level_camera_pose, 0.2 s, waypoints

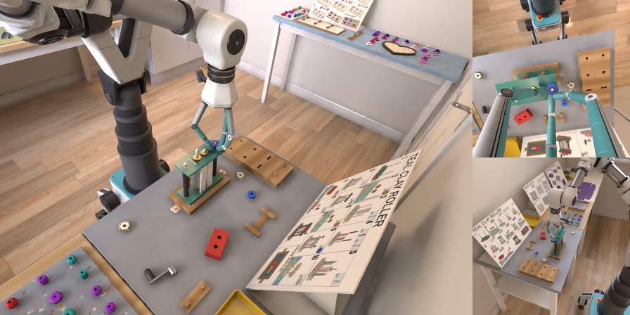R -5 488 547, 0 100 0, 98 0 17, 7, tips 0 -14 198, -1 10 194, -4 3 197. Base. Camera 637, 7 69 72, 100 -10 0
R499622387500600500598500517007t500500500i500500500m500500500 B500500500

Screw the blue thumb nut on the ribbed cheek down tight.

R498622388500600500600500498001t501514495i495487496m513486492
